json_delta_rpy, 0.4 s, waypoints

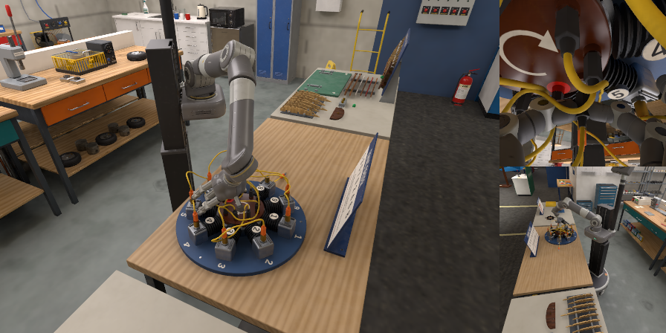R 100 -533 952, -18 51 -84, -96 -27 4, 8, tips 0 -17 158, 30 94 176, 0 14 160, -30 96 175. Base. Camera 65 -1372 1644, 13 82 -56, 99 -16 0

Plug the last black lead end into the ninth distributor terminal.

{"arm": {"position": {"x": -1.0, "y": 0.1, "z": -8.9}, "rotation": {"roll": -0.1, "pitch": -0.1, "yaw": 0.0}, "grip": 0.00, "thumb": {"thumb_x": 0.0, "thumb_y": 23.9, "thumb_z": -17.0}, "index": {"index_x": 0.0, "index_y": 1.0, "index_z": 0.0}, "middle": {"middle_x": 0.0, "middle_y": -38.1, "middle_z": -30.2}, "ring": {"ring_x": 0.0, "ring_y": -0.7, "ring_z": 0.8}}}
